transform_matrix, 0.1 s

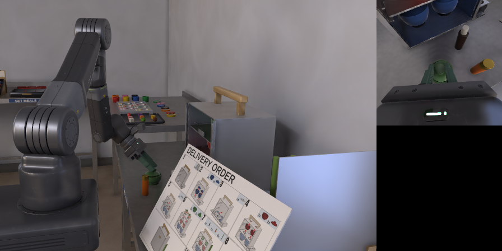R 384 381 826, 65 -29 -71, -41 -91 0, 27. Base. Camera 169 -844 1306, 27 93 -24, 96 -27 3
matrix: 0.645 -0.409 0.645 0.384 -0.289 -0.913 -0.289 0.381 0.707 0.000 -0.707 0.826; gripper: 0.027
base: 0.000 0.000 0.000

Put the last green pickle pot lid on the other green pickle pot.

matrix: 0.645 -0.408 0.646 0.384 -0.289 -0.913 -0.289 0.381 0.707 0.000 -0.707 0.821; gripper: 0.000
